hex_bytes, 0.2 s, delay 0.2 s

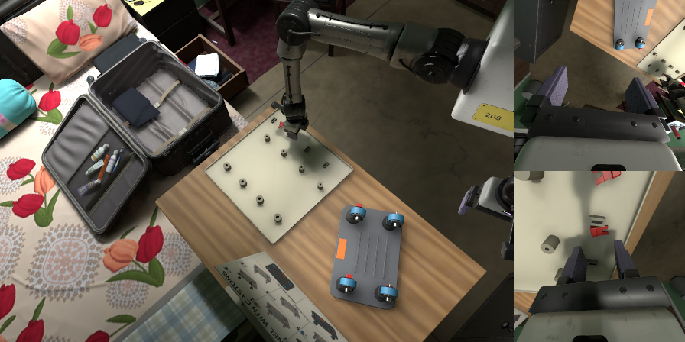R -34 1237 759, -2 100 1, 51 0 86, 46. L 364 773 238, 0 100 0, -88 0 48, 94. Base. Camera 1299, -14 89 43, 99 15 0

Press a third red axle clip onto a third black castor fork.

80580180580080080082D800800800800800800000800800800
